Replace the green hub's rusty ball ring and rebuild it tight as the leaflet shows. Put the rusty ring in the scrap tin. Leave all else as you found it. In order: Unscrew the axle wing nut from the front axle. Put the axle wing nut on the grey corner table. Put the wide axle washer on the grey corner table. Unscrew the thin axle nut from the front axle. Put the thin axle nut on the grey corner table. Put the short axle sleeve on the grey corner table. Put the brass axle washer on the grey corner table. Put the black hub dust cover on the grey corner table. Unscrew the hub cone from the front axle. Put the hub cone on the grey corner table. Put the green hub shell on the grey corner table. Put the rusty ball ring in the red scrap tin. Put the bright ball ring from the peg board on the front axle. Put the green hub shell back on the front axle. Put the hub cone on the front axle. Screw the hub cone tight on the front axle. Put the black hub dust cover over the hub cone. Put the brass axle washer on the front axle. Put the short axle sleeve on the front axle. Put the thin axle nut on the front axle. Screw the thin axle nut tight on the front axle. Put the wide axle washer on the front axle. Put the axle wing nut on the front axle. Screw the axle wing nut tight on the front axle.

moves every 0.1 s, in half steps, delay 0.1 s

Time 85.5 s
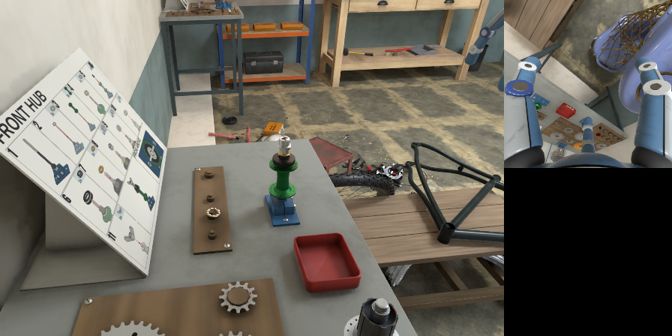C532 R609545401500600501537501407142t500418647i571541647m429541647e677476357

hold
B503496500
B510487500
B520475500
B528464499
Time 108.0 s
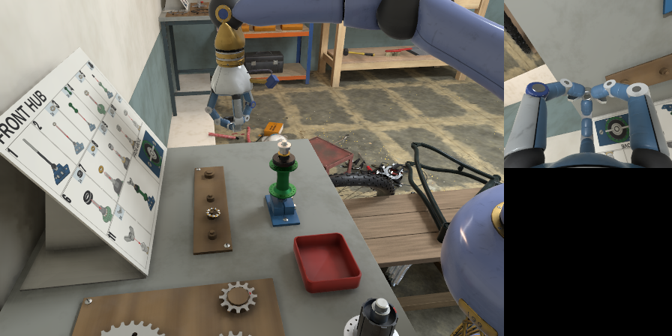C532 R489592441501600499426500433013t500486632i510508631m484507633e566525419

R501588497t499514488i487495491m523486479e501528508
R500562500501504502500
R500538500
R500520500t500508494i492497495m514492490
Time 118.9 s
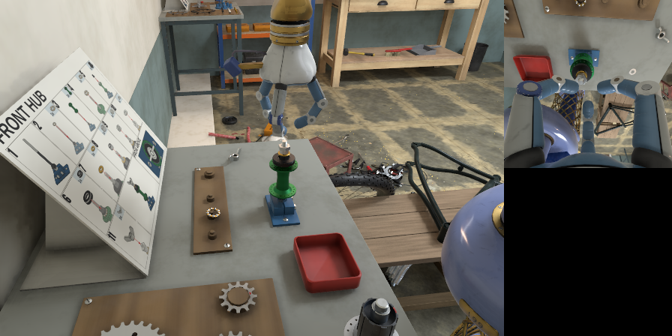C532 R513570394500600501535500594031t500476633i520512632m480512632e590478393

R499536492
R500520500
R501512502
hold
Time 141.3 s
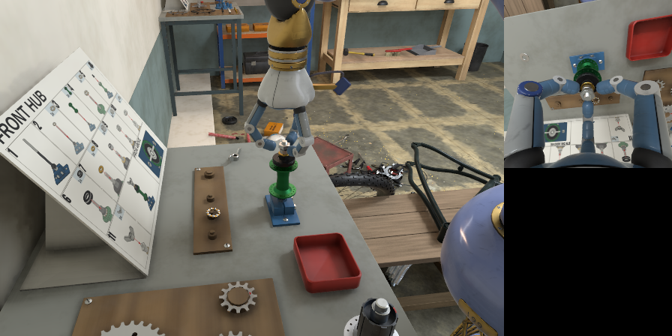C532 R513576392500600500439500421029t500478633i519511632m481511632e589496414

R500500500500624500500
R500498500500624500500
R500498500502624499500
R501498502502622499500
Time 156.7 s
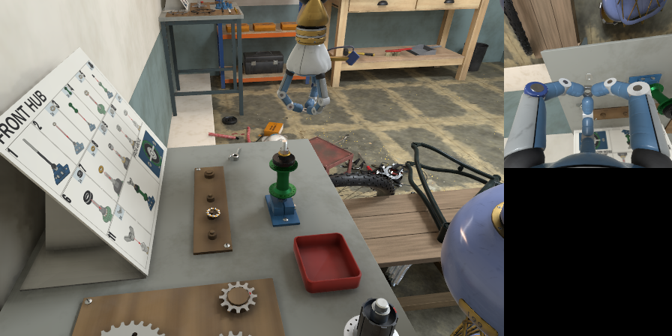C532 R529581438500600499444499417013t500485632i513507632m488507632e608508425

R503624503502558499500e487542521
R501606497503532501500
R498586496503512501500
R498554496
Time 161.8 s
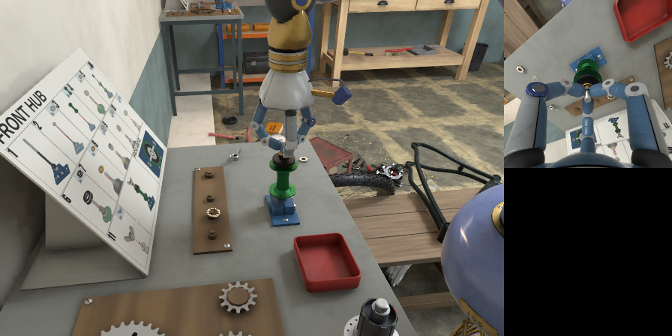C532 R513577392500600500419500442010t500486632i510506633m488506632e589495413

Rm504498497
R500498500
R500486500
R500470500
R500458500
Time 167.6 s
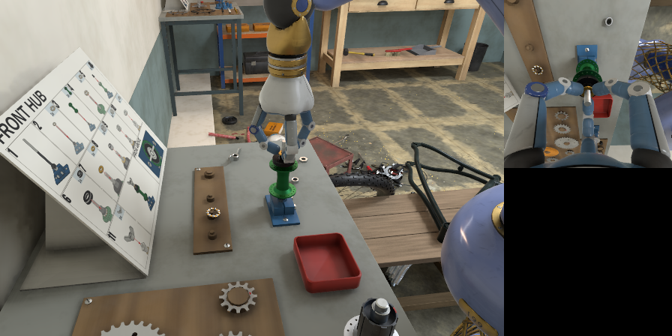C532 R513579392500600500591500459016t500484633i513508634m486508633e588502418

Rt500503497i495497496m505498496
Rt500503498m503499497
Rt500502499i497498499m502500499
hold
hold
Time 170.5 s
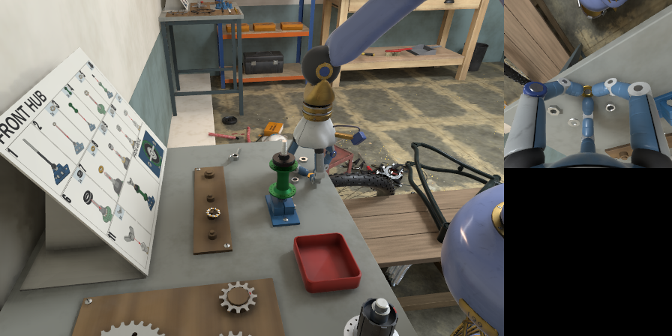C532 R532611422500600500419500442015t500484632i513507632m487508632e595498417

Rt500497500i503502500m497502500
Rt500494501i507504501m494504501
Rt500491502i510506501m491505501
Rt500491501i509505501m491505501
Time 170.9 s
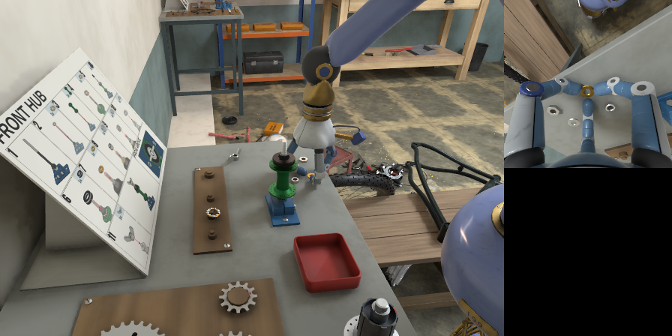C532 R532611422500600500419500442024t500479632i517510632m483510632e595498417

Rt500493500i507504500m492504500
Rt500495500i505503500m495503500
Ri503502500
Ri499499501m501499501
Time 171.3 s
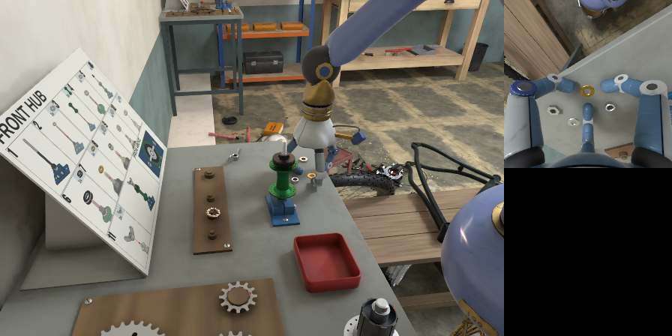C532 R532611422500600500419500442041t500471632i525514632m475514632e595498417

Rt500501501i497498501m503498501
hold
Rt500502500i499500500m501500500
Rt500504499i497498499m503499499
Rt500505498i496498498m504498498
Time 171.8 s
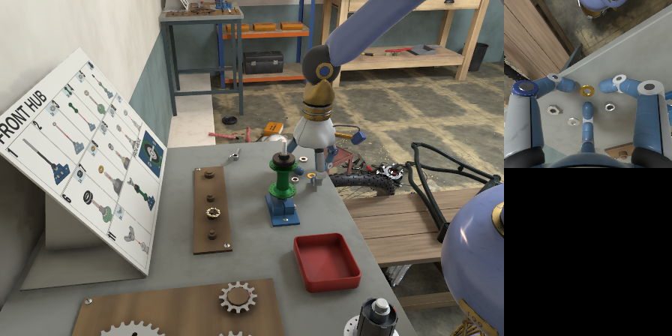C532 R532611422500600500419500442038t500472633i523513633m477513632e595498417

hold
Rt500503499i497498498
Rt500499502i502501502m498501502
Rt500498502
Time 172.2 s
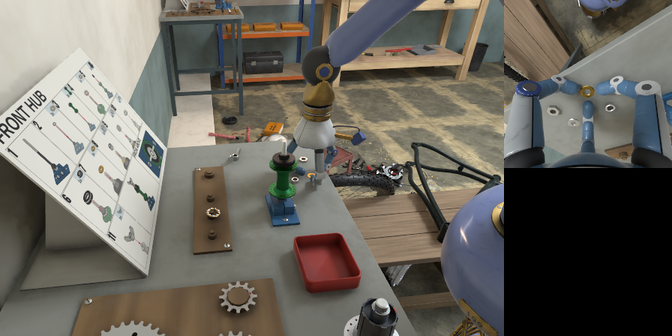C532 R532612422500600500419500442029t500477631i519511631m481511631e595498417

Ri503502502
R500498500m498501501
R500486500
R500466500
R500440500
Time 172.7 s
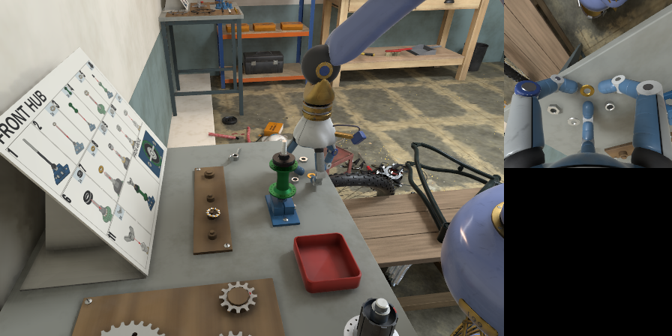C532 R532610422500600500419500441034t500475633i522513633m479512633e595498417

R501420502t500498500i502501500m498501500
R500398500t500494500i506503500m494503500
R497380499i505503500e529450454
R492374490m496502500
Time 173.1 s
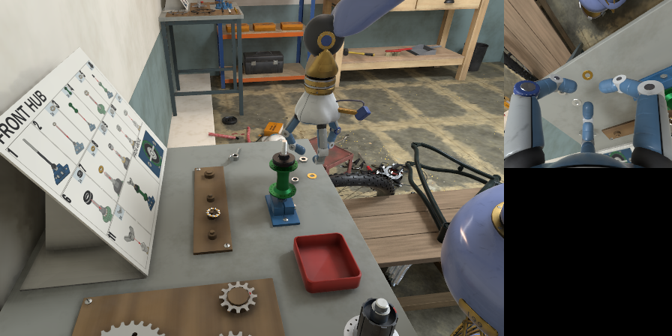C532 R532595422500600500419500441038t500473633i524514633m476514633e601491412

R483380475
R465406447
R447436418
R434464397
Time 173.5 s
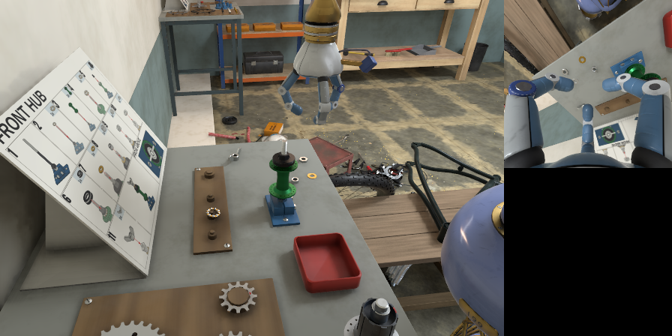C532 R528571417499600500419500441046t500469633i527516633m473516633e604481402

R433486395
R446522412
R461554436
R479570465
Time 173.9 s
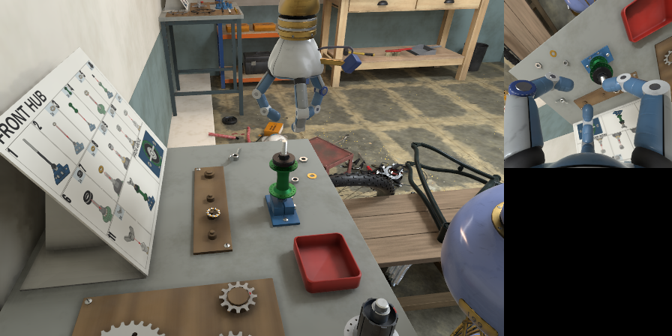C532 R516568396500600500419500441047t500469633i527516633m473516633e593480397

R493568488e472518511
R502552499
R500530500t500501500i497498500m503499500
R500512500t500503500i496497500m505498500
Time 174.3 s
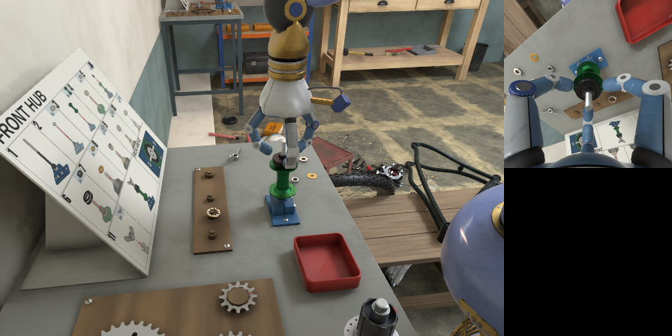C532 R513582392500600500419500441047t500469633i527516633m473516633e586484400

Ri496497500
Ri495497500m505497500
Rt500506500i495498500m500499500
Ri500500499
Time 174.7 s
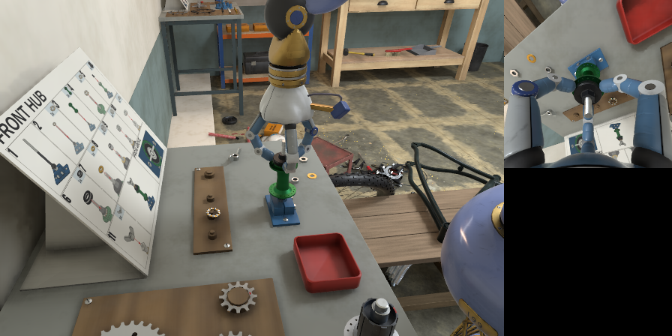C532 R513583392500600500419500441039t500472633i523513633m477514633e586485400

Rt500500499i498499499m502499499
Rt500501498i496497497m507497497
Ri494497497m508496496
R500500500i495498498m506497497
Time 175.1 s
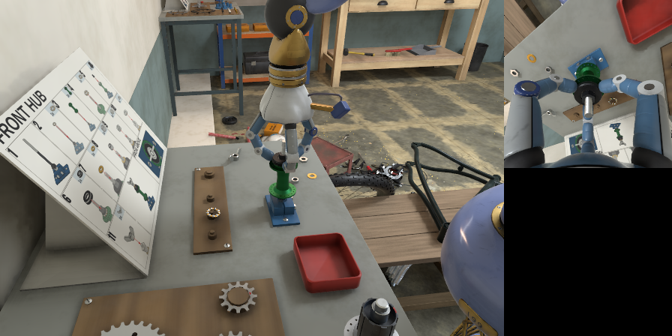C532 R513583392500600500419500441037t500473633i523512633m476514633e586485400

Rm505498498
hold
hold
R500484500i495499499
R500470500
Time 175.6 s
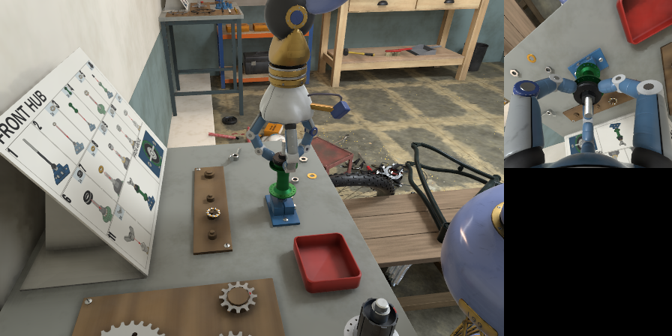C532 R513583392500600500419500441036t500474632i522512632m477513633e586485400

R500460500
R500456500
R500450500
R498448505500504500500
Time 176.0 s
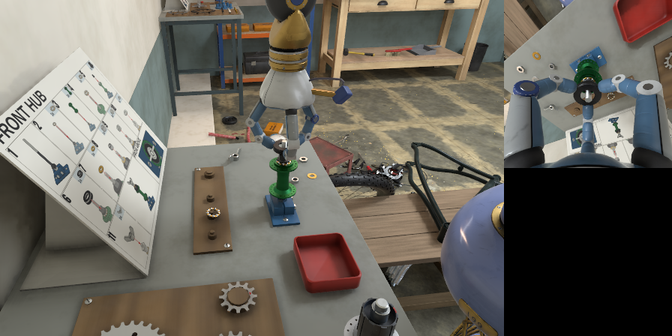C532 R513576392500600500419500441036t500474632i522512633m477513633e588482398

R495454530500520500500i494499497m506497497
R494464563500542500500t500502499
R491484594499564498500
R488500613501582497500
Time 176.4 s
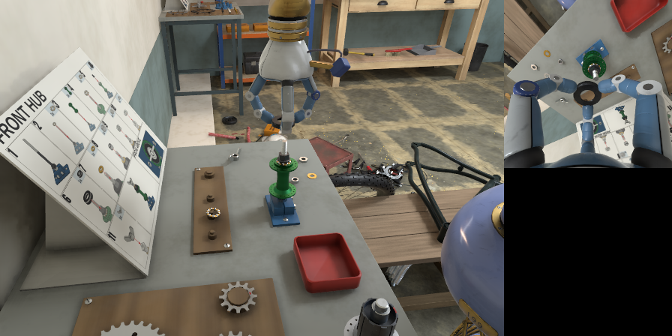C532 R513566398499600500411499454036t500473632i522512633m477513633e591481397

R485510621502592499500
R487510620503596501500
R487512616503598501500e479544543
R487518611502598499500e478556552
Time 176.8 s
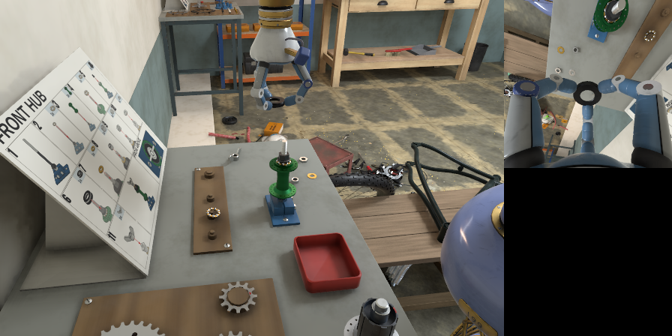C532 R510567422500600499401500515036t500474632i522512633m477513633e586486403

R490542601504598498500e480566556
R492570585504598500500e482568551
R494598554504596500500e489564546
R497616525503590501500e491556536
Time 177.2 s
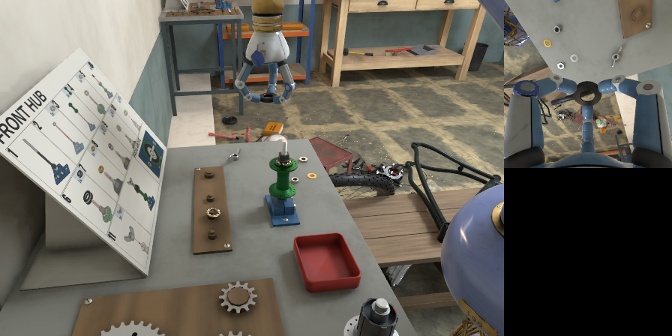C532 R507575443501600499435501576036t500474632i522512633m477513633e581500414

R498622505503574501500e496554532
R500618500503558501500e494552526
R499598498503534501500
R498576496
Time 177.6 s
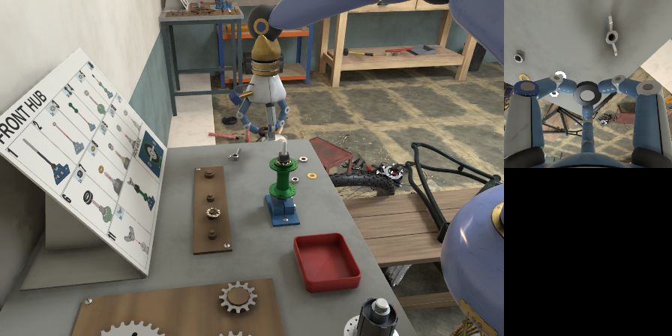C532 R507599447501600499485501599036t500473632i522512633m477513633e579512421

R500550496
R500532500i496499498m505498498
R500514500t500501500i499500500m502499500
Rt500499500i501500500m499500500
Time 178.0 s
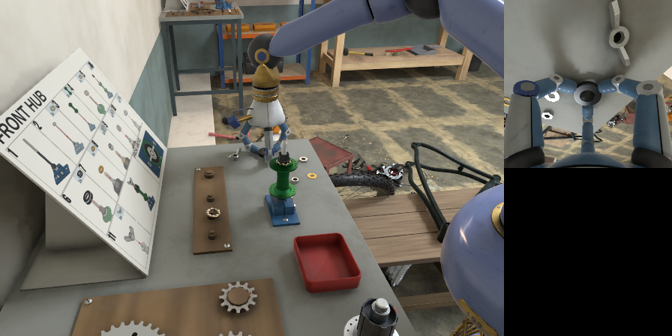C532 R507611447501600500490500600036t500474632i522512632m477513633e577517423

Rt500498500i501501501m499501501
Rt500498500i502501501m498501501
Rt500497500i503502501m497502501
Rt500496500i504503500m496503500
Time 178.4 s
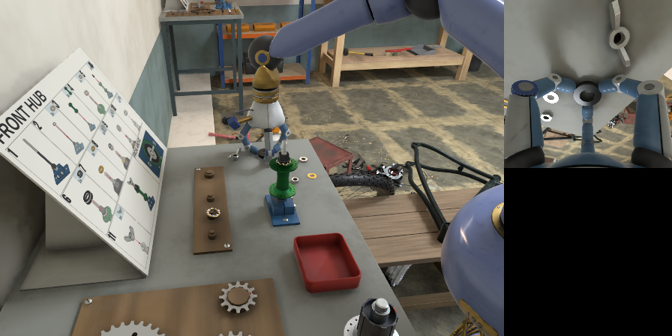C532 R507611446500600500490500599039t500472632i523513632m476513632e577517422

Rt500496500i505503500m495503500
Rt500497500i505503501m495503501
Rt500497501
Ri503502502m497502502
hold
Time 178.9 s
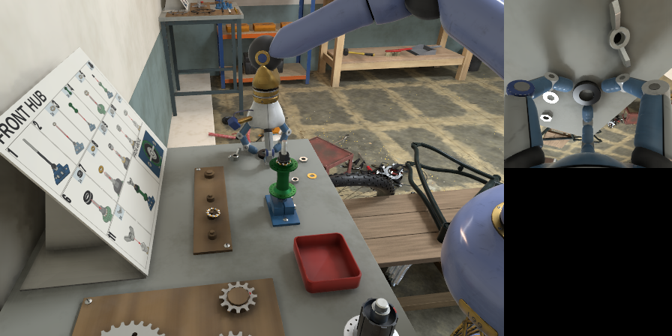C532 R507611446500600500490500599047t500467632i526515632m472516632e577517423

Rt500499501
R502500499
R500488500i502502502
R500470500t500500501
R500442500t500502500m501500500
R500418500500502500500t500504499i498499499m504498499
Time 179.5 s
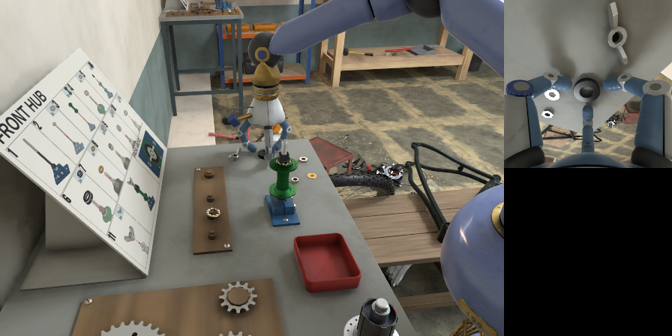C532 R507608447500600500490500599051t500466633i528517634m470517634e578516422

R500396500500508500500t500505499i496497499m506497499
R499382498500514500500
R500376489500518500500i496497499m504497499
R501382471500520500500i495497500m504497500
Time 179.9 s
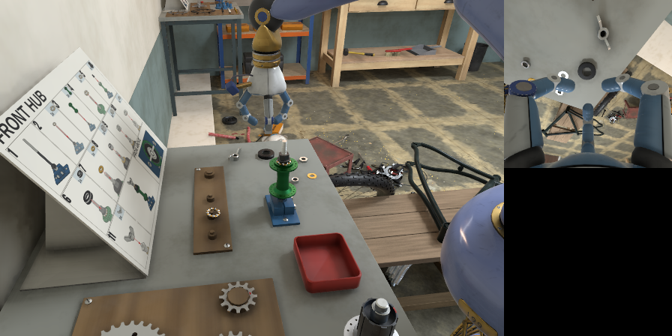C532 R507588446500600501495499600042t500471632i525515633m475515633e581507418

R506406437497522499500m504498500
R511438405497522499500t500505500
R513466384499522498500t500507498i493496496m507496496
R514484375499522498500t500501500i499500500m501500500
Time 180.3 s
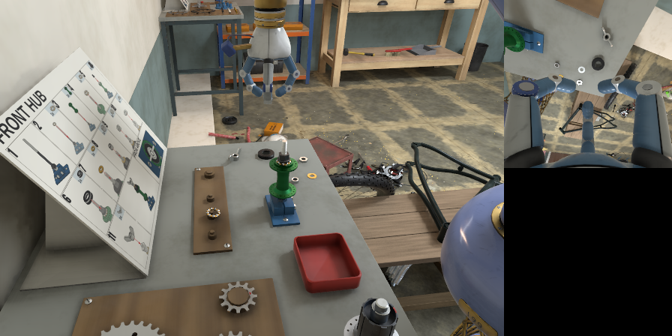C532 R508569434499600500510500599034t500473632i521512633m479512633e585494410

R514492371497524499500t500501499i496498498m504497498
R513494374498524501500t500500502i503501502m497501502e511448437
R514502375498520501500t500501501i502501501e506454437
R512514383497518499500
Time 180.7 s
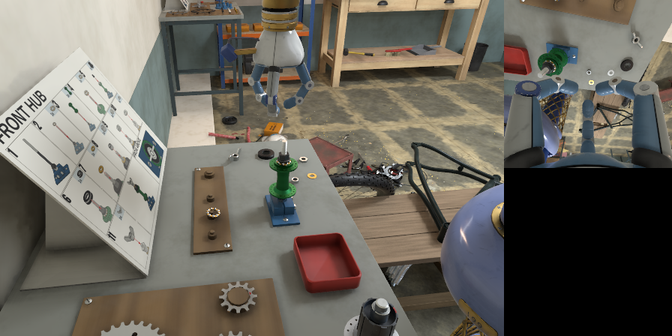C532 R511566409500600501526499597027t500476632i518510631m482510631e589482398

R509544423497516499500
R505568464497512499500
R501562491
R499542498
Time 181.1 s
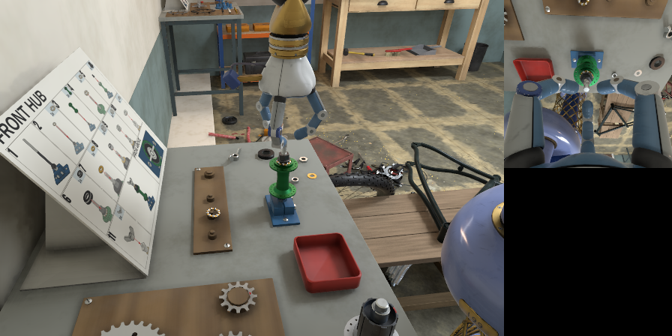C532 R513574392500600501537499593030t500477633i520511632m480511633e587479392

R502522499
R500510500
R501504502
hold
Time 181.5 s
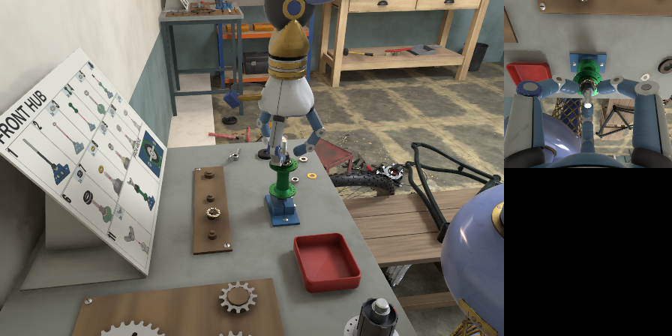C532 R513580392500600500537500593030t500477633i520511632m480511633e585481394

R500500500
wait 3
Rt500505500i496498500m505498500
hold
Rt500505500i496498500
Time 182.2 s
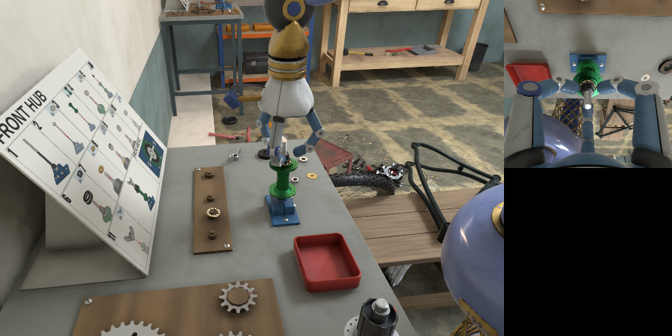C532 R513580392500600500537500593029t500478633i519511632m480511633e585481394

Rt500504500i496497500m504497500
Rt500503500i496497500m504497500
Rt500503500i496497500m504497500
Rt500504500i496498500m505498500
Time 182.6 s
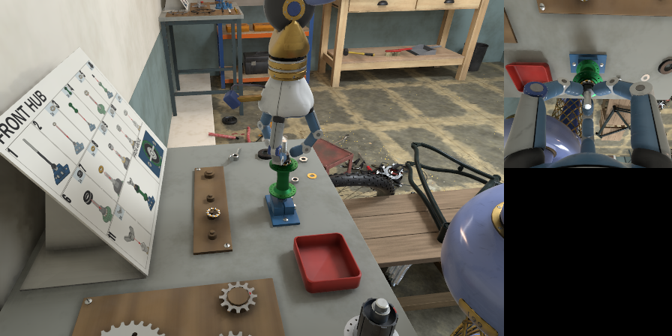C532 R513580392500600500537500593017t500484633i514508633m486508633e585481394

Rt500499500i499500500m505498500
Rt500502498i496498497m504498497
Rt500507495i489494492m510494492
Rt500510494i487493490m512493490
Rm511494491
R500500500500476500500t500508495
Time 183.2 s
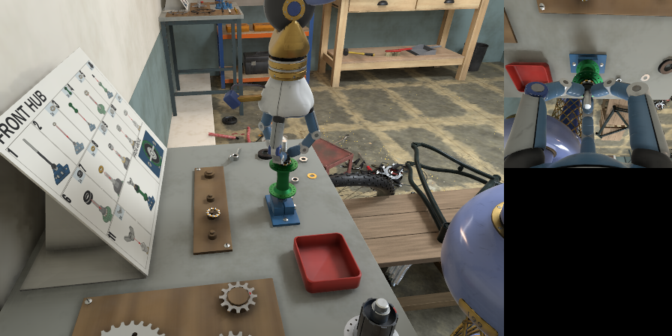C532 R513580392500600500537500593011t500485632i512507632m489506632e585481394

R500500500500430500500t500509494i487492490m513493490
R500500500500396500500t500510493i485491488m515492488
R502500499498386501500t500509494i487492490m513493489
R501500497498384501500t500510493i485491488m514492488
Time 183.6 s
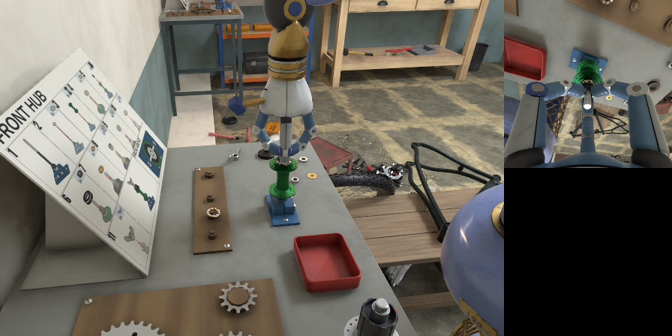C532 R513580392500600500496500600011t500486632i512507632m489506632e586483398

R501500497500384500500t500511492i483490486m516491486
R501500497500382500500
R501500497499384498500m516490486
R501500497497384499500
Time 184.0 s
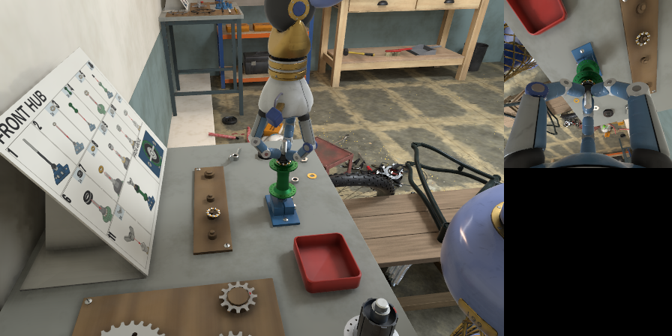C532 R513580392500600501423499564011t500486632i512507632m489507632e588489407

R501502497497386499500
R503502497500384500500
R503502497500382500500
R503502497499382498500
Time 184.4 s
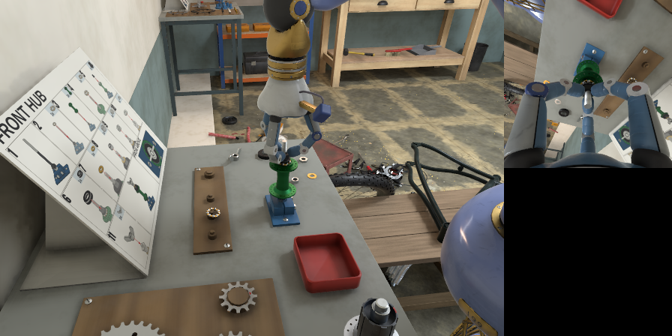C532 R513580392500600500401500486011t500486632i512507632m489506632e588497415

R503502497499384498500e498546531
R503502497499384498500
R503502497497384499500
R503502497500384500500
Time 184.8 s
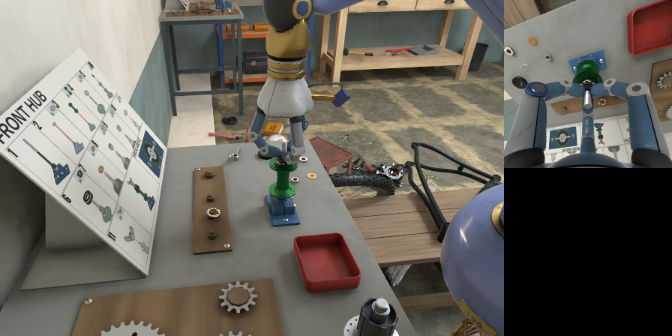C532 R513580392500600500445500417011t500486632i512507632m489506632e588506421

R504502498500382500500e496544523
R502502499500384500500
R502502499499384498500
R502502499499384498500e496514506
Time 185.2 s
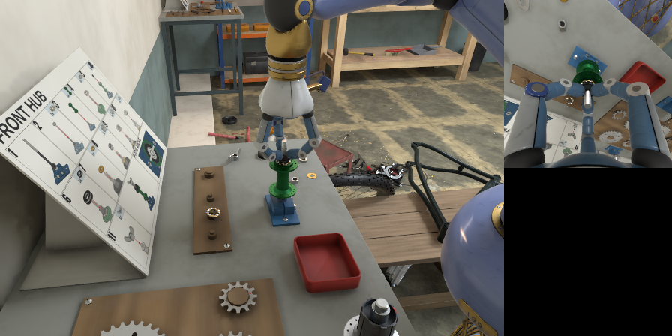C532 R513580392500600500525500403011t500486632i512507632m489506632e587515425

R502502499499382498500
R502502499498384501500e501496497
R499502498498386501500
R499502498500410500500t500506497i491495494m509495494
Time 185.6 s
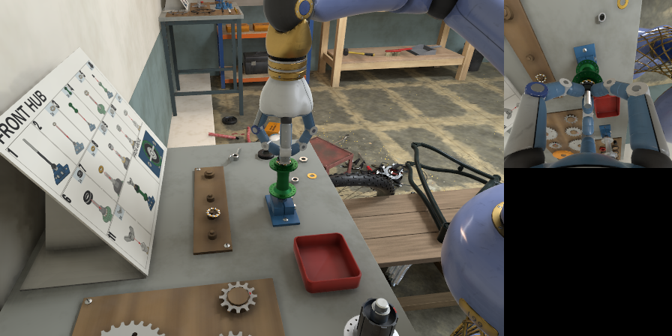C532 R513580392500600500588500453011t500486632i512507632m489506632e587517426

Rt500500501i499500500m501500500
R499502498500518500500t500499500i501500500m499500500
R499502498500576500500t500498500i501501500m498501500
R500502500500612500500t500497500i501501500m498501500
